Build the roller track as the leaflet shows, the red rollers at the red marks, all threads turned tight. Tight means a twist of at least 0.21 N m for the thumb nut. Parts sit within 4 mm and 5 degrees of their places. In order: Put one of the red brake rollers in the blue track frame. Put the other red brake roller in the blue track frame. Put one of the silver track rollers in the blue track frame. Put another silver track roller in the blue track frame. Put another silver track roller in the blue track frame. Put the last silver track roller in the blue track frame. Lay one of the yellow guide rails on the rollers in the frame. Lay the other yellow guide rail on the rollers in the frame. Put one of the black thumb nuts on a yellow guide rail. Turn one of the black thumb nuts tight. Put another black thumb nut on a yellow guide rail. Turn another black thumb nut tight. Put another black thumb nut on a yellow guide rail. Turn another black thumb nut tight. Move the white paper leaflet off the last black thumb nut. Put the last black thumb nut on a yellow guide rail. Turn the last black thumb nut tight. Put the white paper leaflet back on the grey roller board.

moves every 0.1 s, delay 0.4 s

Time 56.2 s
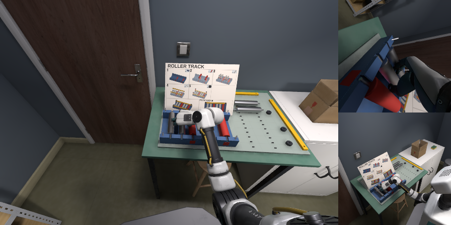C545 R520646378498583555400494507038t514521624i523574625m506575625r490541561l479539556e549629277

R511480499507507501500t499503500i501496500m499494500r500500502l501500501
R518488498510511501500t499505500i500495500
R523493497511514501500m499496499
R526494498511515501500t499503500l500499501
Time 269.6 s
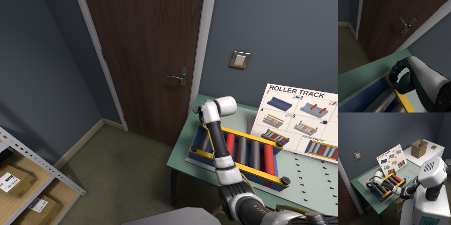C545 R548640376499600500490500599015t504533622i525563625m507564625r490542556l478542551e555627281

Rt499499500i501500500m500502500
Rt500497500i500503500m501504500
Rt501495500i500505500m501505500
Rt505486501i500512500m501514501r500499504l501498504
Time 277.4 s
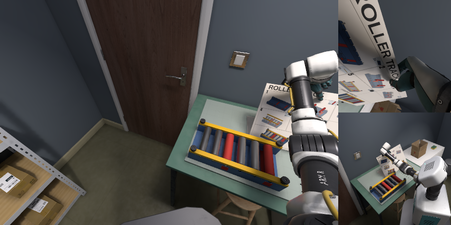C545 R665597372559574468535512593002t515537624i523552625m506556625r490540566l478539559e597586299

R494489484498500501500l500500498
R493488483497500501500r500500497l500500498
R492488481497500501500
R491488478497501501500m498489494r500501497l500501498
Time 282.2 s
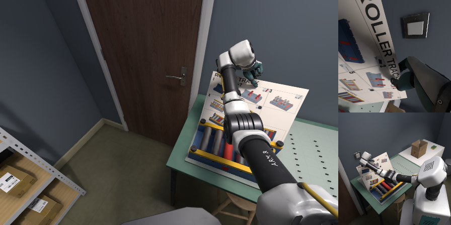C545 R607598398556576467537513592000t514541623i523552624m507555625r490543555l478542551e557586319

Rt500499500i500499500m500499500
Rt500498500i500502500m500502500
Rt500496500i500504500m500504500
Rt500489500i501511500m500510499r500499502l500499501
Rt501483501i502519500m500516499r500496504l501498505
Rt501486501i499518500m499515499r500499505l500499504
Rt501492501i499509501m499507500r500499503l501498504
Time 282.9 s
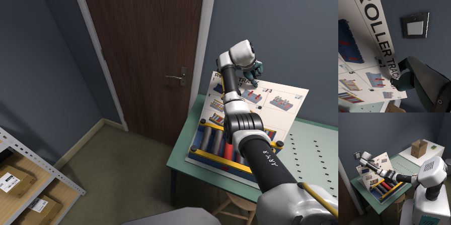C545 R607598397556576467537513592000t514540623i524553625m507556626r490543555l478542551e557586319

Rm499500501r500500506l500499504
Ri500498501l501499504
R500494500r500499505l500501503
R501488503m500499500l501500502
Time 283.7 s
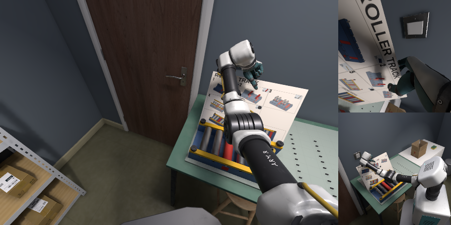C545 R608598398556576467537513592035t515522624i524572626m506572626r490540565l479539559e557585319

R501485504
R500491501
hold
hold
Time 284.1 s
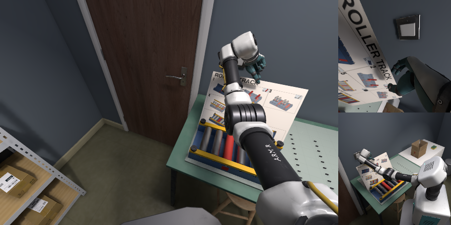C545 R609591401556576467537513592034t515522624i524571626m506571625r490540566l479539559e557577322

hold
R499487498t500495500i500505500m500505500
R499477498501500499500
R497470496506501497500
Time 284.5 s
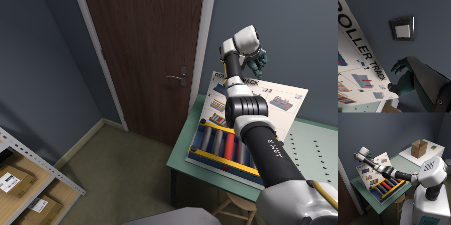C545 R609588402556576467537513592034t515522624i524571626m506571625r490540566l479539559e556573324

R494473491510501494500
R492479485514501492500
R490485479516501492500
R488488473518501492500
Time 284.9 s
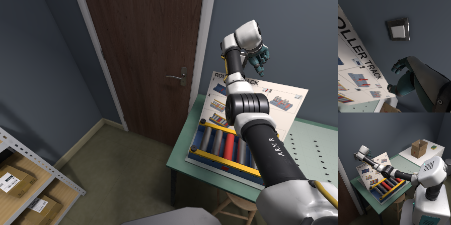C545 R609582402556576468538511592042t515518624i524576626m506576626r490540566l479539559e556570324

R486487467518501492500
R485487462518500493500
R485486460517499493500
R486487462515499494500
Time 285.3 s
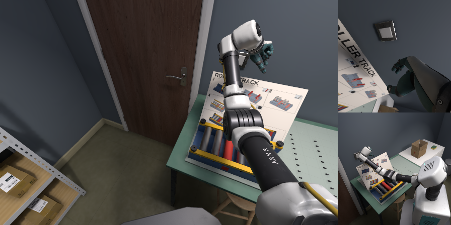C545 R607575397564575483539488591044t515518624i524576626m506576626r490540566l479539559e557583320

R488489468512499496500
R493493480507499498500
hold
hold
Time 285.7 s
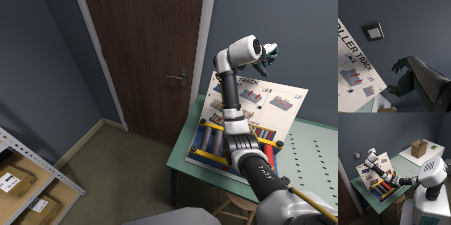C545 R601570383572570502535461585044t515518624i524576626m506576626r490540566l479539559e559601310

hold
hold
hold
hold
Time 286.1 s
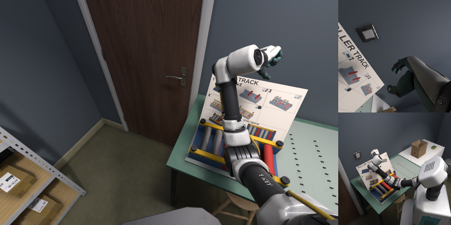C545 R599568377573567509533453582044t515517624i524576626m506576626r490540566l479539559e560608305

hold
hold
hold
hold
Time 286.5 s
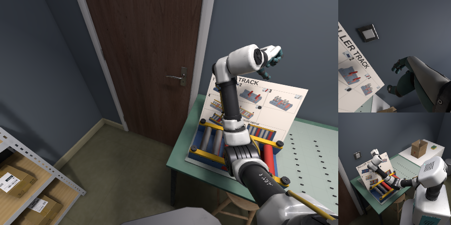C545 R599568377573567509533453582044t515517624i524576626m506576626r490540566l479539559e560608305

hold
hold
hold
hold
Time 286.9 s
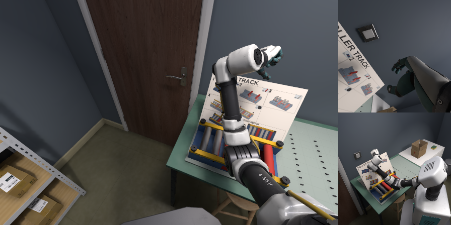C545 R599568377573567509533453582044t515517624i524576626m506576626r490540566l479539559e560608305

done
